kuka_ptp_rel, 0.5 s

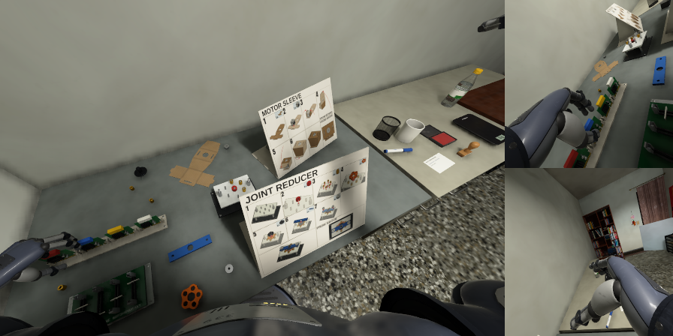R joints 47 86 -6 131 35 -93 119, 470 -467 585, 91 -5 -40, 8 -95 31, 96, tips 15 -12 123, 21 106 124, 4 106 125, -13 107 122, -28 104 102. L joints -50 28 58 118 97 -64 -55, 267 476 134, 26 -10 -96, -89 35 -28, 36, tips 15 -22 125, 24 -72 125, 6 -72 126, -10 -40 66, -21 -39 60. Torso joints 671. Base. Camera 125 -5 654, 62 -4 -79, -6 -100 0

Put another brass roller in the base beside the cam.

R: PTP_REL {A1 -0.11, A2 0.10, A3 0.03, A4 -0.01, A5 0.03, A6 0.08, A7 0.09}
L: PTP_REL {A1 1.13, A2 -0.38, A3 -0.30, A4 -10.96, A5 -8.60, A6 -1.19, A7 -0.37}
L: GRIP(35.7)
